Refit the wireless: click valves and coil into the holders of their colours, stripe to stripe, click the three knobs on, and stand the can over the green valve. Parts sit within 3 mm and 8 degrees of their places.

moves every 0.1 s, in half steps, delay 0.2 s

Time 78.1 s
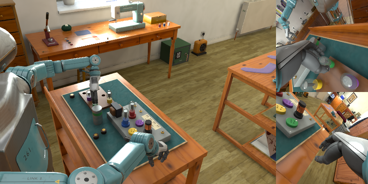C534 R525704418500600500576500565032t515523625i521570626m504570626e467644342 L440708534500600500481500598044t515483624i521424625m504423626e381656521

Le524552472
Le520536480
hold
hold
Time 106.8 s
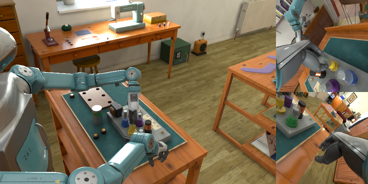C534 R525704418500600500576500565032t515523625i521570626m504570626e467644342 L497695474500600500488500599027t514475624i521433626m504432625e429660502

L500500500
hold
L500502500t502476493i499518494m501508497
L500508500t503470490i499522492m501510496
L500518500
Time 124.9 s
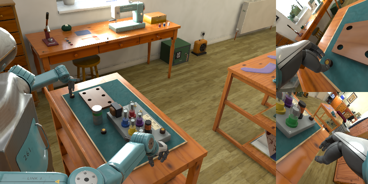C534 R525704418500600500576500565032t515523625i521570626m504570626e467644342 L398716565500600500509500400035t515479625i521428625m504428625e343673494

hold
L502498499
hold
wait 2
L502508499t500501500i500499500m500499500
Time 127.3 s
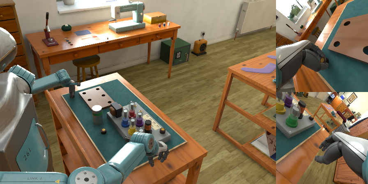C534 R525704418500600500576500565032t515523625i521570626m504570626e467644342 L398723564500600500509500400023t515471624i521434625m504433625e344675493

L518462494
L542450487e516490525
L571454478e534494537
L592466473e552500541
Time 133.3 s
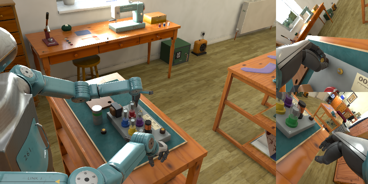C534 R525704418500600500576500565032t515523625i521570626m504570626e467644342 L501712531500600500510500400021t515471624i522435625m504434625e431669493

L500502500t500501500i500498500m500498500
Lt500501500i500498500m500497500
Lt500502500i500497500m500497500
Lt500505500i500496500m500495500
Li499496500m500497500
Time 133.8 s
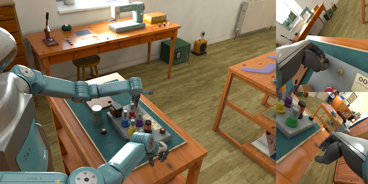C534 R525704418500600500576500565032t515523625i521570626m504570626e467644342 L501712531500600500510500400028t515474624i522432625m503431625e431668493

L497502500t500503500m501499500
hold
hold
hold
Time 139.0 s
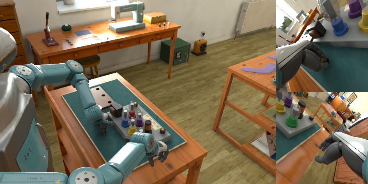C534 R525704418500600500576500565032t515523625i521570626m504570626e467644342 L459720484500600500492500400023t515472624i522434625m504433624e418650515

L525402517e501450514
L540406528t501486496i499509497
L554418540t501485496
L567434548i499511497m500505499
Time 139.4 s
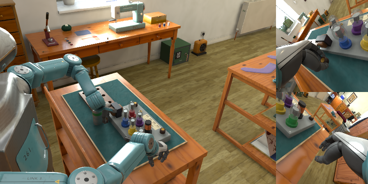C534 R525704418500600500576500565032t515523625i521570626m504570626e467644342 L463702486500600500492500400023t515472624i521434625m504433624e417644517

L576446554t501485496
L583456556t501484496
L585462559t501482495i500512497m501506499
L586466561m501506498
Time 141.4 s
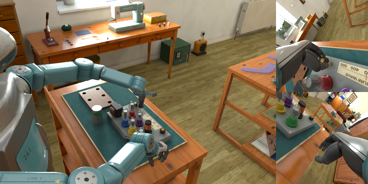C534 R525704418500600500576500565032t515523625i521570626m504570626e467644342 L509705518500600500492500400022t515471624i522435625m504433625e436643504

L500526500
L500522500
L500514500
hold
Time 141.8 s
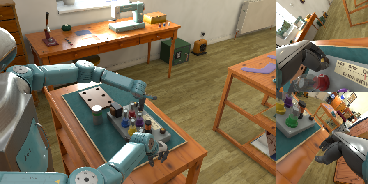C534 R525704418500600500576500565032t515523625i521570626m504570626e467644342 L509709518500600500492500400022t515471624i522435625m504433625e436645503

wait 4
L500498500
hold
hold
hold
L502508499t503474490i498518493m500510496
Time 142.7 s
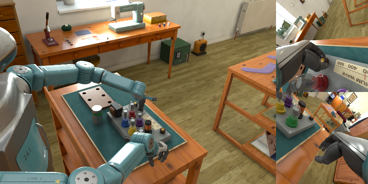C534 R525704418500600500576500565032t515523625i521570626m504570626e467644342 L509710518500600500492500400022t515471624i522434625m504433625e436645502

L502514499t504470488i498521492m500511495
L500520500t504469488i498522492m500512496
L500522500m501512496
L499526498
L499532498498500501500
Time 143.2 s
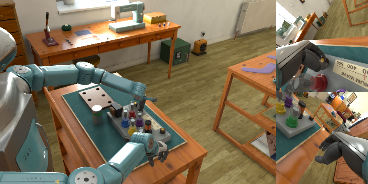C534 R524704418500600500576500565032t515523625i521570626m504570626e467644342 L510712518500600500492500400021t515471624i521435625m504434624e437646501

Le504506495
L499530498
hold
hold
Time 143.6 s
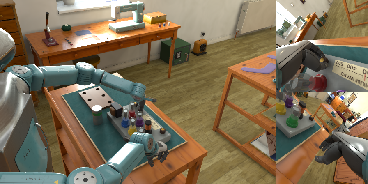C534 R524704418500600500576500565032t515523625i521570626m504570626e467644342 L510712518501600501493501400021t515471624i520435625m504434624e437646501

L499520498
L499510498
L499502498
L499496498t504468487m500511496
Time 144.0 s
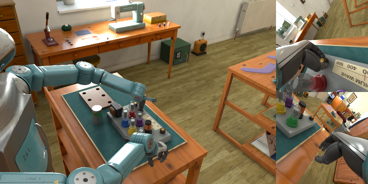C534 R524704418500600500576500565032t515523625i521570626m504570626e467644342 L510712518500600500492500400021t515471624i520435625m504434624e437646502

L499496498
hold
L499496498
hold
Lt503476491i500517494m501508497
L499500498t501491498i500506499m500503499
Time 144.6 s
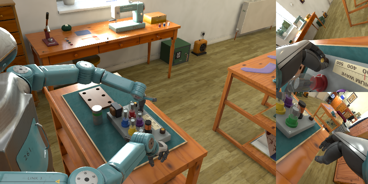C534 R525704418500600500576500565032t515523625i521570626m504570626e467644342 L510712518500600500492500400021t515471624i520435625m503434625e437646502

Lt500501500i500499500m500499500
L500502500t500501500i499499500m500499500
L500502500t500502500i499498500m500498500
Lt500502500i500498500m500498500
Lt500505500i500495500m500495500
Li501495500m501495500
Li501497500m501497500
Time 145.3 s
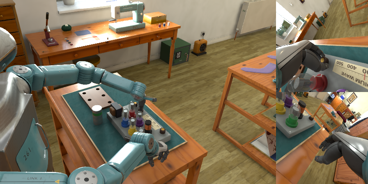C534 R525704418500600500576500565032t515523625i521570626m504570626e467644342 L509712518500600500492500400028t515474624i520431626m503431625e437646502

L500482500i501500500m501500500
L500452500500498500500
L494422499500494500500
L486404498500490500500
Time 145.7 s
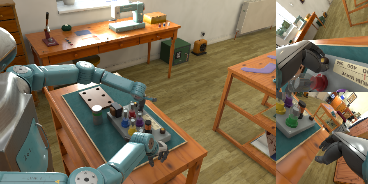C534 R525704418500600500576500565032t515523625i521570626m504570626e467644342 L509709518500600500492500400035t515478624i521428626m504428625e436644503

L468402493500486500500e483454527
L446416487500486500500
L423442482500486503500
L404470480500486503500
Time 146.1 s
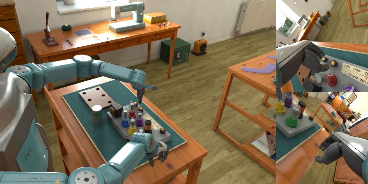C534 R525704418500600500576500565032t515523625i521570626m504570626e467644342 L506692517501600500499500400034t515478624i521428626m504428625e434637507

L395496477498486501500
L394512476498486501500
L394518476500486503500e436502531
L394520476500486503500e438496527
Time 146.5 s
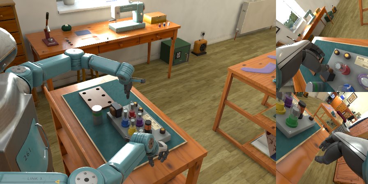C534 R525704418500600500576500565032t515523625i521570626m504570626e467644342 L484684512501600500510500401034t515478624i521428626m504428625e418635518

L394524476498486501500e440490523
L395526475498486501500e445484520
L408530478500488503500
L431540483500488503500
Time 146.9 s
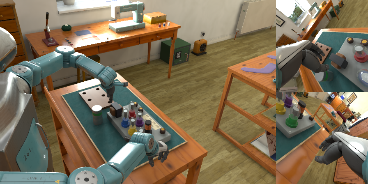C534 R525704418500600500576500565032t515523625i521570626m504570626e467644342 L461688508501600500520500402034t515478624i521428626m504428625e405633523

L459538490
L482520496
hold
hold
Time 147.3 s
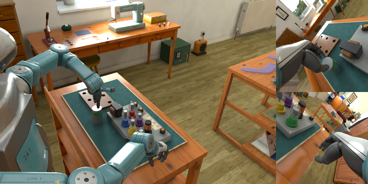C534 R525704418500600500576500565032t515523625i521570626m504570626e467644342 L449695505500600500526500404034t515478624i521428626m504428625e401634525

hold
L502506499t501506500i500494500m500494500
L502512499t501511500i500489500m500489500
L502522499t500512500i500488500m500488500
L502532499
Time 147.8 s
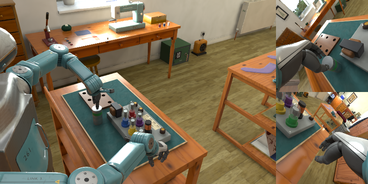C534 R525704418500600500576500565032t515523625i521570626m504570626e467644342 L449696504500600500527500404040t515481624i521426626m504426625e401634524

L500536500
L500534500
L500526500
L500516500
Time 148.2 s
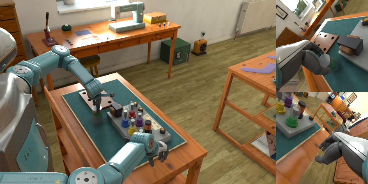C534 R525704418500600500576500565032t515523625i521570626m504570626e467644342 L449703504500600500526500404059t515490624i522416626m504416625e403636524

hold
hold
hold
Lt500494500i500505500m500505500
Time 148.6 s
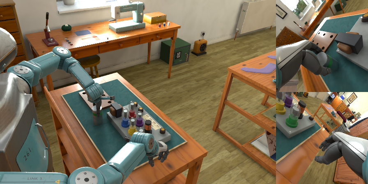C534 R525704418500600500576500565032t515523625i521570626m504570626e467644342 L449706504500600500526500404060t515491624i522416626m504416625e403637524

Li500510499m500511500
Lt500494500i500511500
Lt500495500i500505500m500505500
Lt500497500i499500500m500499500
Lt501490499i499503499m500501499
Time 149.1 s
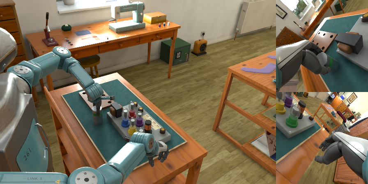C534 R525704418500600500576500565032t515523625i521570626m504570626e467644342 L449705504500600500526500404048t515487624i522424626m504424625e403637524

Lt501484498i499508499m500504499
Lt501484498i500510499m500506499
L504488492t501484498i500511498m501507499
L512468476t501484498i500511498
L524454455500502500500
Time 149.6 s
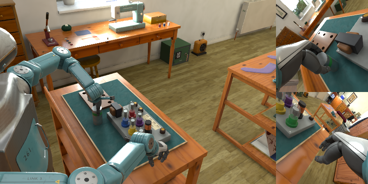C534 R525704418500600500576500565032t515523625i521570626m504570626e467644342 L449705504500600500527500404046t515485624i521423626m504423625e403637524

L536452434500506500500e570482477
L543454420498506501500e590460467
L545454418500506500500e594446459
L546454420500506500500e590450450
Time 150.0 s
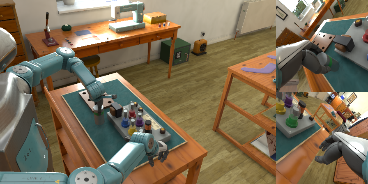C534 R525704418500600500576500565032t515523625i521570626m504570626e467643342 L455696493500600500524500403046t515485624i522424625m504423625e417633519

L551454424500506500500e580454447
L557454429498506501500e574450439
Re500498500 L565454436498506501500e565438436
L573454444e554428434
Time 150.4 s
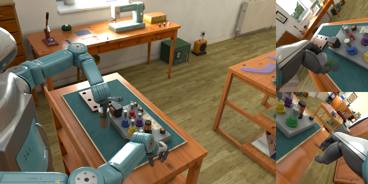C534 R525704418500600500576500565032t515523625i521570626m504570626e467643342 L465686476500600500520500402046t515485624i522424625m504423625e434622507

L580454457499506498500e544426428
L587454467499506498500e534428428
L590456477499506498500e528446433
L592458480500506500500e528470436
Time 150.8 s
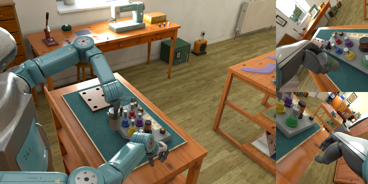C534 R525704418500600500576500565032t515523625i521570626m504570626e467643342 L481676465500600500516500401046t515485624i522424625m504423625e444607492

L595462481500506500500
L586480482500506497500
L565506488500506497500
L540518491
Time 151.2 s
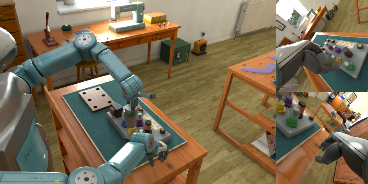C534 R525704418500600500576500565032t515523625i521570626m504570626e467643342 L501667460499600500512500401046t515485624i522424625m504423625e451604478

L518514497
hold
hold
hold
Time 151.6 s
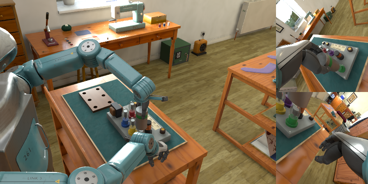C534 R525704418500600500576500565032t515523625i521570626m504570626e467643342 L509670458500600500510500400046t515485624i522424625m504423625e453607474

hold
L500510500
L500522500
L500540503
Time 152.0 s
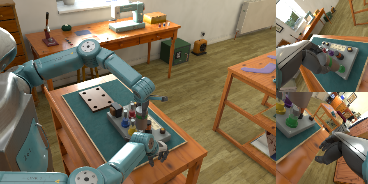C534 R525704418500600500576500565032t515523625i521570626m504570626e467643342 L509670458500600500510500400046t515485624i522424625m504423625e453607474

L501556502
L500568500
L500568500e508532494
L500558500e505524494
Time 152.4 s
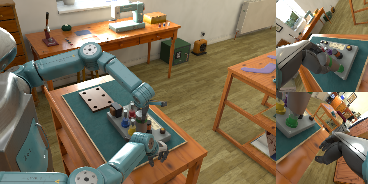C534 R525704418500600500576500565032t515523625i521570626m504570626e467643342 L509680459500600500510500401046t515485624i522424625m504423625e455613474

L499546498
L499534498
L500522500
hold
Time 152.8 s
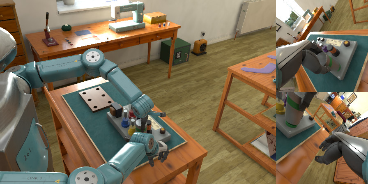C534 R525704418500600500576500565032t515523625i521570626m504570626e467643342 L508692458500600500510500400046t515485624i522424625m504423625e456618473

hold
hold
L500508500
L500516500
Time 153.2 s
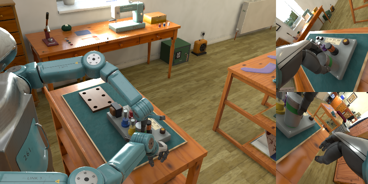C534 R525704418500600500576500565032t515523625i521570626m504570626e467643342 L508694459500600500510500400046t515485624i522424625m504423625e456619472

L500516500
L500510500
hold
hold
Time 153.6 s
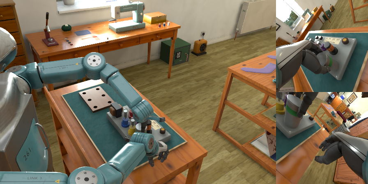C534 R525704418500600500576500565032t515523625i521570626m504570626e467643342 L509696459501600500510500401046t515485624i522424625m504423625e456620472

hold
L500502500t500491499i500505499m500503499
Lt501500500i500500501m500500501
Lt500501500i500499500m500499500
Lt500502500i500498500m500498500
Lt500502500m500498500
L500500500t500502500i500497500m500497500
Lt500505500i500493500m500494500
L500494500t500504500
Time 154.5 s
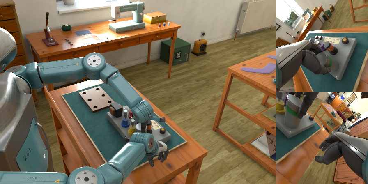C534 R525704418500600500576500565032t515523625i521570626m504570626e467643342 L509696459500600500510500400052t515488624i522422625m504421626e456621472

L500474500t500502500i499495500
L497450502
L483434510m500499500
L465430520e475444540
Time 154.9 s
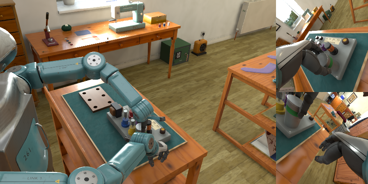C534 R525704418500600500576500565032t515523625i521570626m504570626e467643342 L509692459500600500510500400061t515492624i521415626m504416625e456618473

L449436532e465446555
L438448540e458456565
L431454545
L432458542
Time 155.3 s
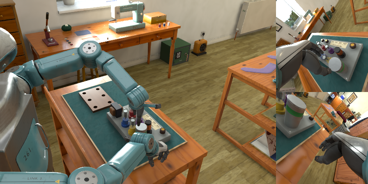C534 R525704418500600500576500565032t515523625i521570626m504570626e467643342 L500678464501600500510500400061t515492624i521415626m504415625e449607485

L440464536
L454472528
L475484516
hold
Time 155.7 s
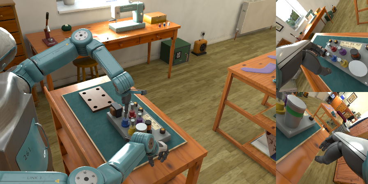C534 R524704418500600500576500565032t515523625i521570626m504570626e467643342 L487670473501600500510500400061t515492624i521415626m504415625e439602497

L500500500
hold
hold
hold
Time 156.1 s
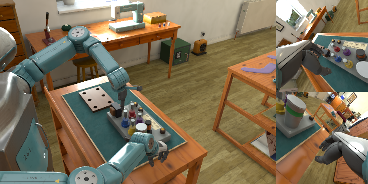C534 R525704418500600500576500565032t515523625i521570626m504570626e467643342 L485669474500600500510500400061t515492624i521415626m504415625e438602498

hold
hold
hold
hold
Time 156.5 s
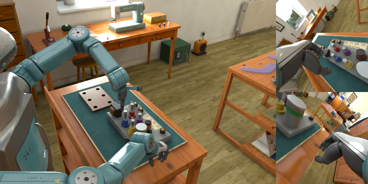C534 R525704418500600500576500565032t515523625i521570626m504570626e467643342 L485669474500600500510500400061t515492624i521415626m504415625e438602498

hold
hold
hold
hold
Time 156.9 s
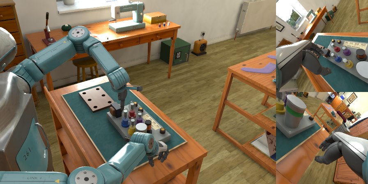C534 R525704418500600500576500565032t515523625i521570626m504570626e467643342 L485669474500600500510500400061t515492624i521415626m504415625e438602498

done
